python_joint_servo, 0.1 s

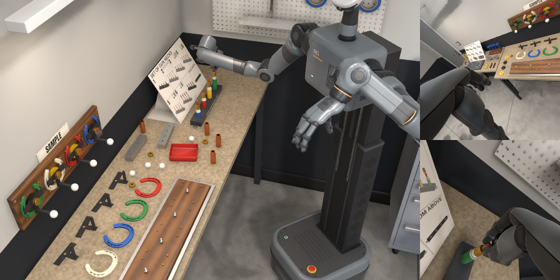R joints 11 29 50 69 -27 -97 87, 245 -752 1025, 1 -1 -100, -80 -61 -1, 0, tips 15 37 123, 24 55 125, 6 48 121, -13 42 57. L joints 14 84 27 123 86 -97 34, 473 382 1430, 0 0 -100, -100 0 0, 96, tips 17 13 122, 29 -106 123, 6 -107 125, -18 -107 121. Torso joints 856. Base. Camera 1219 1258 2318, -33 -71 -63, -90 44 -3
right.servo_j([0.186, 0.506, 0.871, 1.197, -0.466, -1.691, 1.527])
right.gripper.move(0.000)
right.move_thumb(0.015, 0.037, 0.123)
right.move_index(0.024, 0.055, 0.125)
right.move_middle(0.006, 0.048, 0.121)
right.move_ring(-0.013, 0.042, 0.057)
left.servo_j([0.241, 1.472, 0.476, 2.143, 1.496, -1.687, 0.586])
left.gripper.move(0.096)
left.move_thumb(0.017, 0.013, 0.122)
left.move_index(0.029, -0.106, 0.123)
left.move_middle(0.006, -0.107, 0.125)
left.move_ring(-0.018, -0.107, 0.121)
torso.move(0.856)
base.move(0.000, 0.000, 0.000)

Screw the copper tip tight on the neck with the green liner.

right.servo_j([0.378, 0.651, 0.927, 0.841, -0.537, -1.831, 1.905])
right.move_thumb(0.022, 0.057, 0.115)
right.move_index(0.023, 0.043, 0.120)
right.move_middle(0.006, 0.046, 0.120)
right.move_ring(-0.013, 0.043, 0.057)
left.servo_j([0.242, 1.474, 0.477, 2.146, 1.498, -1.689, 0.589])
